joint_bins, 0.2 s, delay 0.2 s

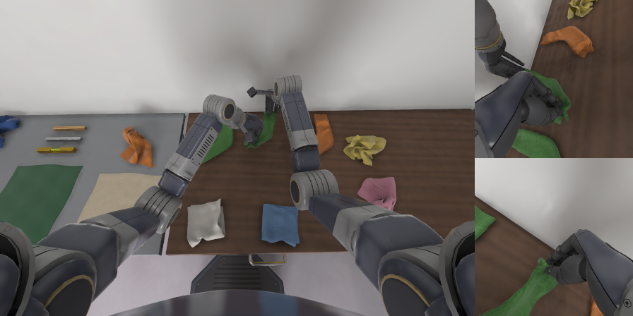R joints -7 49 0 52 -4 -64 7, 696 -135 895, 0 0 -100, 100 1 0, 0, tips 15 39 125, 22 51 126, 5 50 126, -12 47 122, -27 49 109. L joints -7 39 -24 72 30 -74 -24, 545 -58 898, 0 1 -100, -57 82 0, 0, tips 16 -40 125, 22 -51 126, 5 -49 125, -13 -47 122, -27 -49 110. Torso joints 623. Base. Head 0 57. Camera 104 -7 1470, 54 0 -84, 0 -100 0

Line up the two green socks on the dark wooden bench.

128 127 128 129 128 128 128 0 128 128 128 128 128 128 128 128 128 128 128 128 128 128 128 128 128 128 128 128 128 128 0 128 128 128 128 128 128 128 128 128 128 128 128 128 128 128 128 128 129 128 128 128
